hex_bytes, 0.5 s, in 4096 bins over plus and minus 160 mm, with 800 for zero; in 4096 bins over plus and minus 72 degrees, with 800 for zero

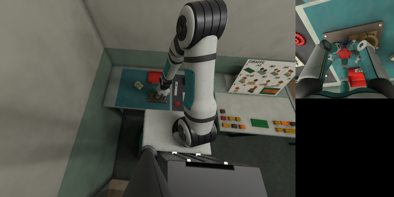R 117 845 368, 0 100 0, -33 0 94, 22, tips 0 -19 146, 18 -6 146, 11 16 146, -11 15 146, -18 -6 146. Base. Camera 1689, 0 93 37, 100 0 0

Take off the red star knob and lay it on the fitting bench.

8017FF7FD80B7FE1DAF3E800800800800800800800800800800800800800800800800800800
